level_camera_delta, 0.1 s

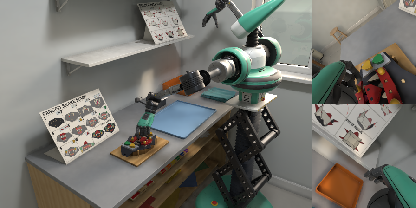R 405 257 2050, 0 100 0, -78 0 62, 96, tips 15 -12 123, 21 106 124, 4 106 125, -13 107 122, -28 104 102. L -87 740 1256, 0 100 1, 49 -1 87, 42, tips 16 -5 123, 15 -80 110, 6 -43 74, -10 -40 66, -21 -39 60. Base. Camera 827, -1 40 92, 100 2 0

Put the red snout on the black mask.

R500500500 L500501500500500500489t501488488i500503499m500501500r500500500l501501499 B500500500
